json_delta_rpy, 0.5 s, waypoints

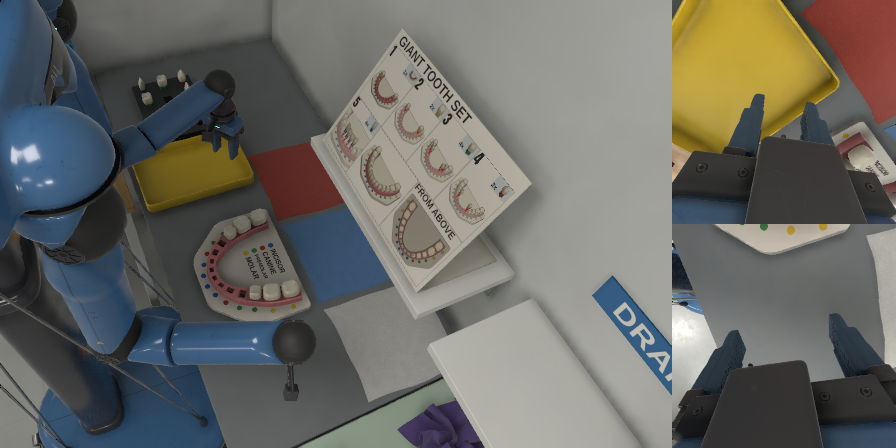R 340 -264 139, 2 36 -93, 100 -5 0, 94. L 395 334 107, 0 -1 -100, 64 -77 1, 42. Base. Camera 163 -695 1252, 30 50 -81, 92 -38 10

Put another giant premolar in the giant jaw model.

{"right": {"position": {"x": 0.1, "y": -0.1, "z": -0.1}}, "left": {"position": {"x": -68.2, "y": 183.9, "z": -1.0}, "rotation": {"roll": 0.6, "pitch": 0.1, "yaw": 29.2}}, "base": {"forward": 0.0, "left": 0.1, "turn_left": 0.0}}
